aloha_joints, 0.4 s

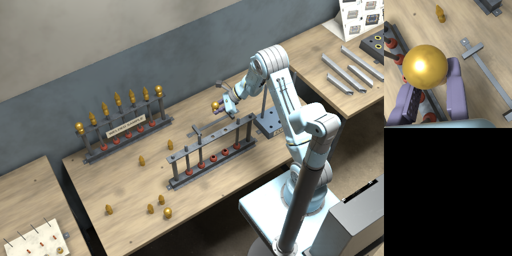R joints 5 43 -8 113 70 68 10, 589 52 231, 34 74 -58, 91 -42 1, 27. Torso joints 581. Base. Camera -380 672 1562, 55 -28 -79, -52 -85 -6
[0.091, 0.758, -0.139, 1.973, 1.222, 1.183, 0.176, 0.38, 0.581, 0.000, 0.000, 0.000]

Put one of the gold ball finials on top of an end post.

[0.220, 0.605, -0.180, 2.113, 1.058, 1.269, 0.148, 0.00, 0.581, 0.000, 0.000, 0.000]
